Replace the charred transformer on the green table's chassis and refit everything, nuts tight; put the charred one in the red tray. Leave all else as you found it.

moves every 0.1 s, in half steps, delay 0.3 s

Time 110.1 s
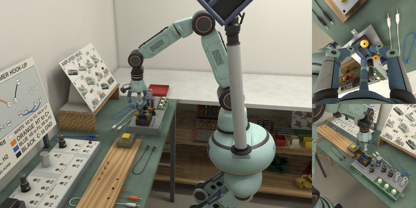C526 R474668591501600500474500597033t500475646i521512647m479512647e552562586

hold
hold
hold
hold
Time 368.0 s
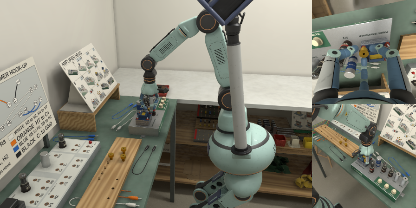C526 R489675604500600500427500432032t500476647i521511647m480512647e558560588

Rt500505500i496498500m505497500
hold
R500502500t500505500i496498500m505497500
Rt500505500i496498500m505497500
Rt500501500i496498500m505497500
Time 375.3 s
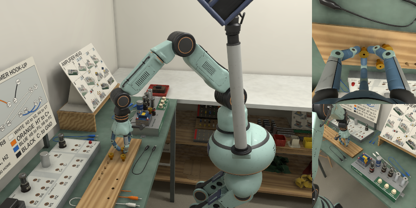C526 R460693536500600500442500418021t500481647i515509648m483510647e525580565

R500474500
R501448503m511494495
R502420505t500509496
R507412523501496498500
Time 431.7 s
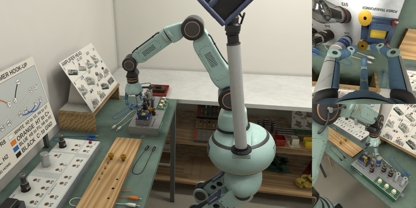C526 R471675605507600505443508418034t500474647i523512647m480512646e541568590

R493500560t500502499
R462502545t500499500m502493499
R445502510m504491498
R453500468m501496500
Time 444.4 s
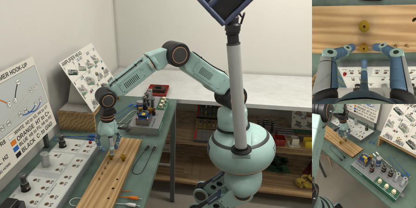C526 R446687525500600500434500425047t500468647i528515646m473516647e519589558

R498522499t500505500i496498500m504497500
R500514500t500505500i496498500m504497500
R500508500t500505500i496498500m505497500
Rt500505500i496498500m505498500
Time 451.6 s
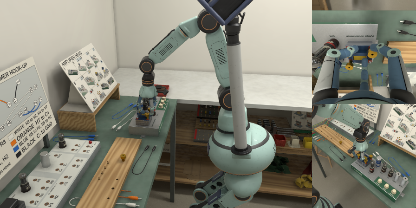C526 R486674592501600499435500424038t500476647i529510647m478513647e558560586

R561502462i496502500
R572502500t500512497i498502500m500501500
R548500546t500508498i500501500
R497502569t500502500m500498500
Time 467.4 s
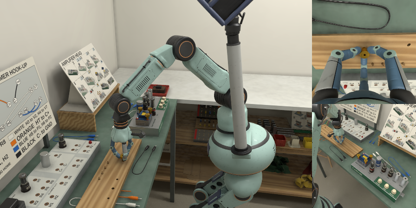C526 R461693521500600500434500425019t500484646i515509646m484509646e525583558

R502414510500496500500
R506416536500488500500
R511430562501480498500t500509496i489494494m512493494
R514456585501472498500t500508497i490494495m511493495
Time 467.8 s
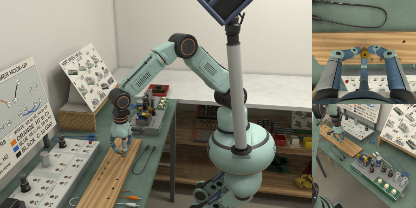C526 R461685522500600499434499425019t500484646i516509646m484509646e527580559

R516484597502468501500t500509496i488493494m513492493
R518498602502466501500t500511495i487492493m514492492
R519500603501466498500t500512494i485492492m516491491
R519500605501466498500
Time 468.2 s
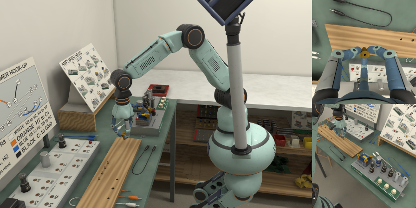C526 R463671534500600499446499416019t500484646i516509646m484509646e535572567

R518500607502466501500
R519498603502466501500
R519498603502464501500
R517500600503466499500
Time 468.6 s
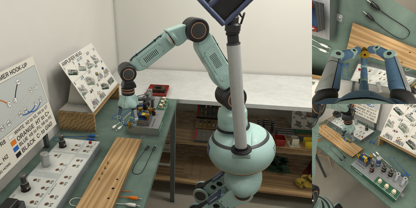C526 R467670557500600499469499405018t500484646i516509646m485509646e542567577

R516502591503470499500
R512508567503478499500
R507512538502486501500
R502508516
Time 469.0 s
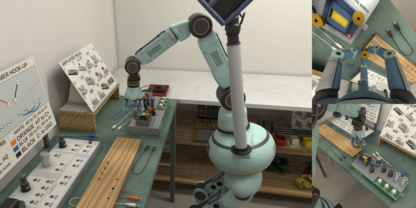C526 R471670582500600499498499400018t500484646i516509646m485509646e548564585

R500502504
hold
hold
R499504502499500497500
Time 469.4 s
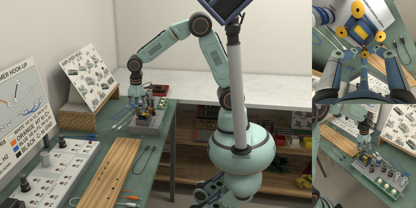C526 R473672590500600500507500400018t500484646i516509646m485509646e548564586

R498508504495500498500
R499508502
R500508500
R500508500
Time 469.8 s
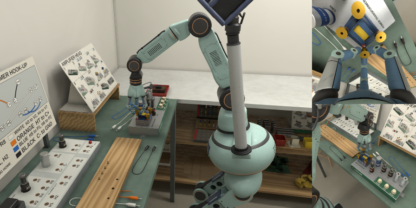C526 R473673590501600499507499400018t500484646i516509646m485509646e547564586

R500508500
R500506500
R500504500500502500500
R500502500500512500500
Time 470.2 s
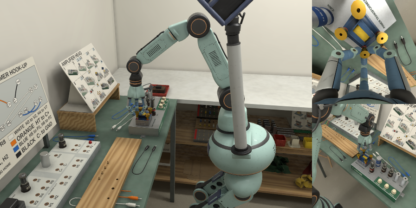C526 R473674590501600497507497400018t500484646i516509646m485509646e546565587

R500500500500528500500
R500500500500552500500
R501500498500574500500t500510495i487494493m512492493
R503500499500586500500t500508497i489495495m510493495
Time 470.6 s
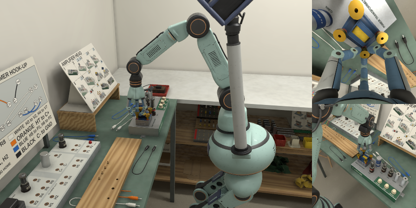C526 R473675590501600497496497400018t500484646i516508646m485509646e546565587

R500500500500586500500t500509496i487495494m511492494
R500496500500554500500t500511495i486494493m513491493
R500494500500518500500t500512494i484494492m514490492
hold
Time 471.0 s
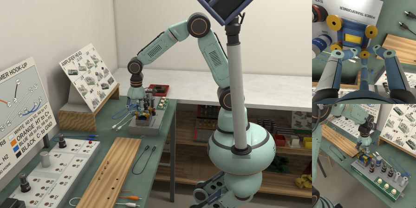C526 R473675590499600498447497415019t500484646i516508646m485510646e546564587

hold
R498496499503500499500t500506497i492497496m507495496
R497498497503500497500t500500501i500499500m500501500
R497498497503500499500t500498500i502501500m498501500
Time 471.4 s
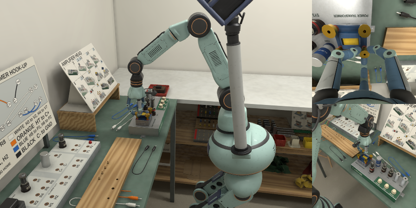C526 R473675590499600498434498425018t500484646i516508646m485509646e547564587

R496496500t500497499i503503500m496503500
R480498511t500495499i505505500m495503500
R467500514t500494499i505505500
R481502478t500496500i503504500
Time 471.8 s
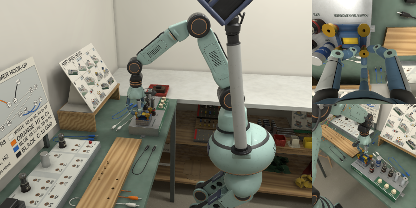C526 R473675590500600500434500425023t500480647i518508646m484510646e546565586

R513502442i501502500m498500500
R550500461t500501500i499500500
R568500500t500511498i498499500
R541500545t500507498
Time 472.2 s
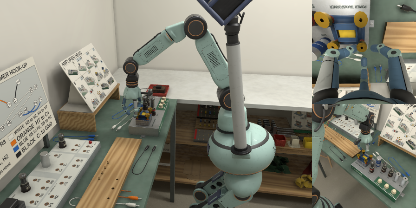C526 R468675588500600500434500425039t500469648i524514646m479512646e543566586

R501500571t500502500i499499500
R460502559t500499500m501489499
R436502521m504487498
R442500467t500499500m501496500
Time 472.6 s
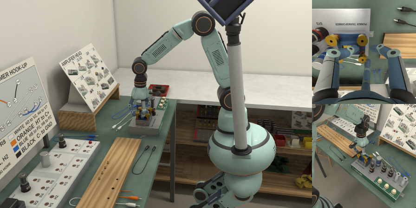C526 R478674589499600500435499424040t500476646i522513646m479527647e551562586

R466502434i487507499
R515504439i485505498m499500500
R561500462i496501499
R572502500t500512498
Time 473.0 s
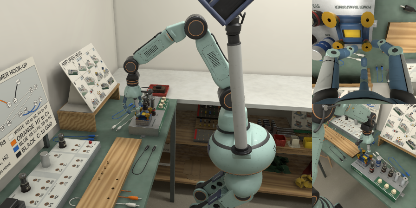C526 R468674590500600500435500424037t500475646i528511647m479512646e543566587

R549500546t500508498i501499500
R498502567t500502500
R459502563m501489499
R439500519t500499500m504486498
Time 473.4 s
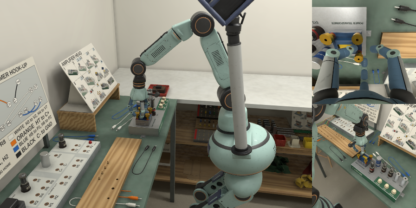C526 R477674586499600500435499424037t500475647i521513646m478519647e549563585

R438500468m501495500
R469500438i488507499m499498500
R516502435i485504498
R559500465i496501500
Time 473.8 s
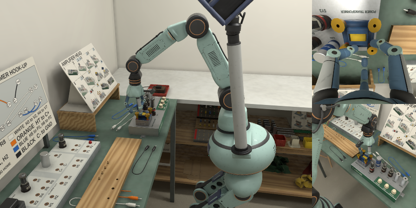C526 R470675594500600499435500424041t500475647i535505647m480513646e545565588

R579502496t500512497i500500501
R542498543t500508498i502500500
R500500572t500502500m501498500
R460502559t500499501m500488500
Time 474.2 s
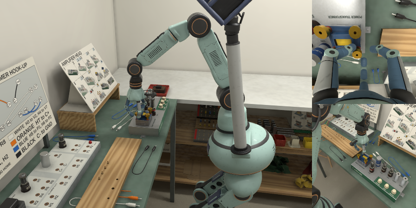C526 R475675585499600500435500424035t500472647i520513646m478512646e546564585

R436502521m503485498
R442500467t500499500m502496499
R464500433i489503500m500499500
R515502439i486501499
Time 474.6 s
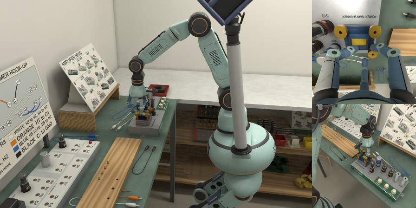C526 R473675595500600499434499424038t500475647i529510647m478514647e547564587

R560502464i495501499m499501500
R572502500t500512498i498502500m500501500
R548500546t500508498i500502500
R498500567t500502499
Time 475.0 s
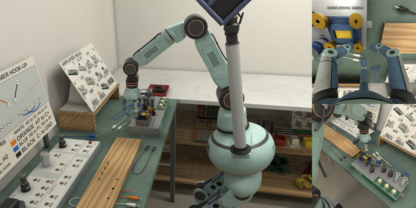C526 R471675586500600500435500424040t500466649i522510647m478512647e544566585

R459502563t500499500i501500500m501489499
R440502517m503486498
R438500468m501495499
R469500438i488506499m499498500
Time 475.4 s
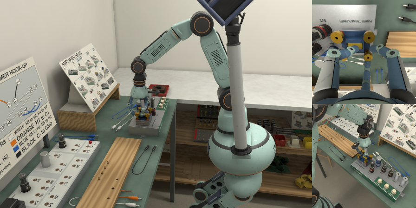C526 R476675593499600499435499424036t500476646i521512647m477519648e550563587

R514502434i485504497
R559500467i496501499
R575502494t500512497
R526500520t500508498i502500501
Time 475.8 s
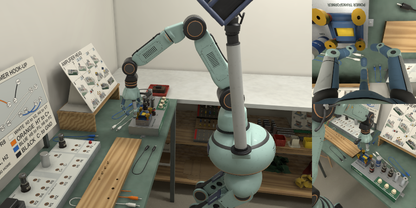C526 R468675587500600501435500424041t500464649i522512646m479512646e543566585

R472502533t500502500
R466502526m501495499
Rt500499500m501496499
Rm500499500
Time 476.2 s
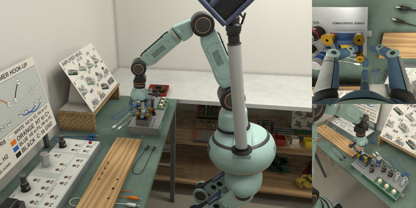C526 R476675587499600500434499424035t500476646i521513646m479517647e549563585

hold
R497500503
R479500512
R467500516
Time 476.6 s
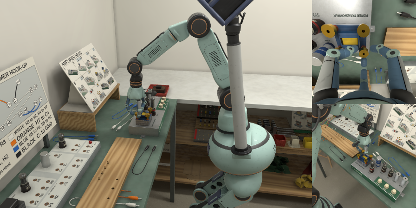C526 R473675589500600500434500425034t500475646i522513647m478512646e546565586

R481500478
R512500440
R549498459
R566500499t500511498
